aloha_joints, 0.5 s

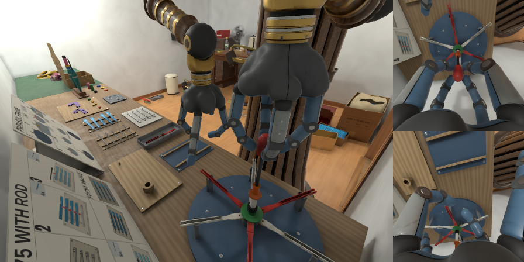R joints 68 50 -126 100 40 -71 -45, 479 -236 158, 0 0 -100, -17 99 0, 27, tips 0 -23 162, 146 0 157, 0 23 163, -146 0 158. L joints -33 21 8 81 -3 -102 37, 624 -42 275, -1 0 -100, -98 -21 1, 31, tips 0 26 179, 25 0 178, 0 -25 178, -26 0 179. Torso joints 700. Base. Camera 930 -41 484, -76 -37 -53, -41 91 -5
[-0.576, 0.366, 0.134, 1.417, -0.048, -1.785, 0.651, 0.16, 0.000, 0.026, 0.179, 0.025, 0.000, 0.178, 0.000, -0.025, 0.178, -0.026, 0.000, 0.179, 1.179, 0.866, -2.202, 1.743, 0.706, -1.232, -0.781, 0.14, 0.000, -0.023, 0.162, 0.146, 0.000, 0.157, 0.000, 0.023, 0.163, -0.146, 0.000, 0.158, 0.700, 0.000, 0.000, 0.000]

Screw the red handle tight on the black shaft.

[-0.693, 0.371, 0.297, 1.424, -0.106, -1.780, 1.606, 0.16, 0.000, 0.026, 0.179, 0.025, 0.000, 0.178, 0.000, -0.025, 0.178, -0.026, 0.000, 0.178, 1.179, 0.866, -2.202, 1.743, 0.706, -1.232, -0.781, 0.14, 0.000, -0.024, 0.163, 0.146, 0.000, 0.157, 0.000, 0.023, 0.162, -0.146, 0.000, 0.158, 0.700, 0.000, 0.000, 0.000]
